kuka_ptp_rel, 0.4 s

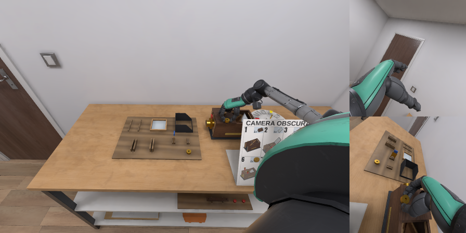R joints 21 65 -20 55 104 -66 -74, 435 -563 146, -1 -1 -100, 77 63 -1, 19, tips 14 27 125, 24 62 126, 7 61 125, -10 40 66, -22 39 59. L joints 22 44 54 115 82 -73 47, 382 460 681, 69 -71 -15, -69 -58 -43, 96, tips 15 12 123, 21 -106 124, 4 -106 125, -13 -107 122, -28 -104 102. Torso joints 419. Base. Head -30 41. Camera 77 -41 666, 65 -37 -66, -50 -87 0

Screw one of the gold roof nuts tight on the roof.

R: PTP_REL {A1 -21.16, A2 12.96, A3 2.46, A4 21.08, A5 -8.86, A6 29.03, A7 49.05}
R: GRIP(1.9)
R: SET_thumb({thumb_x 0.4, thumb_y 5.9, thumb_z -1.9})
R: SET_index({index_x -0.8, index_y -6.1, index_z -2.1})
R: SET_middle({middle_x -0.6, middle_y -4.2, middle_z -1.9})
R: SET_ring({ring_x 0.1, ring_y -0.2, ring_z -4.1})
R: SET_little({little_x 0.5, little_y 0.1, little_z -2.9})
L: PTP_REL {A1 -0.01, A2 -0.05, A3 -0.15, A4 -0.29, A5 -0.02, A6 0.13, A7 -0.26}
